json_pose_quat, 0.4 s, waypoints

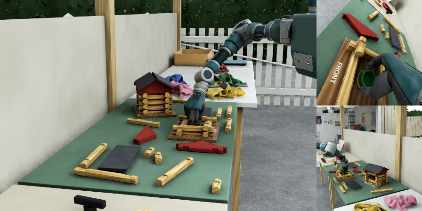R 421 -284 38, 3 -3 -100, 57 82 0, 41, tips 15 17 124, 24 71 125, 7 75 125, -10 43 56, -22 42 51. Base. Camera 811 1352 524, -13 -96 -23, -99 14 -1
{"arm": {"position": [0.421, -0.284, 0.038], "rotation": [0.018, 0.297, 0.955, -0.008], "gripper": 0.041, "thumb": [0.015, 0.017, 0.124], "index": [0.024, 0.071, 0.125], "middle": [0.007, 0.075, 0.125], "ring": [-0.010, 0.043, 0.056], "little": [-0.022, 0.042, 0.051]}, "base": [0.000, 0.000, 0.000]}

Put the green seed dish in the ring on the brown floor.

{"arm": {"position": [0.421, -0.284, 0.039], "rotation": [0.017, 0.297, 0.955, -0.009], "gripper": 0.042, "thumb": [0.015, 0.016, 0.124], "index": [0.024, 0.072, 0.125], "middle": [0.007, 0.076, 0.125], "ring": [-0.010, 0.042, 0.056], "little": [-0.021, 0.041, 0.051]}}
